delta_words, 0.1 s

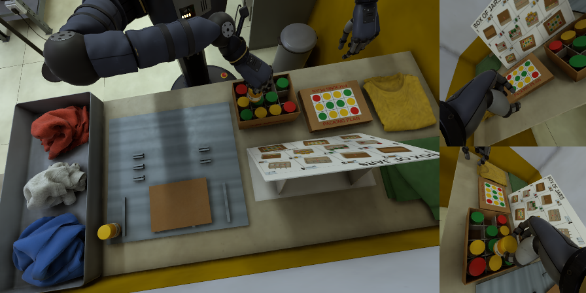R 87 570 362, 3 100 -2, 90 -3 -42, 24, tips 15 19 124, 15 71 125, 7 45 63, -10 43 56, -22 42 51. L 383 580 495, 0 100 0, -16 0 99, 13, tips 15 -27 124, 15 -66 125, 7 -44 74, -10 -40 66, -22 -39 59. Base. Camera 733, -5 96 28, 100 6 0

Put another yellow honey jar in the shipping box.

R right 36 away 37 ccw 1 close 15t501514498i501486497m500500500r500499500l500500500 L right 0t500500500i499500500m500500500r500500500l500500500 B500500500
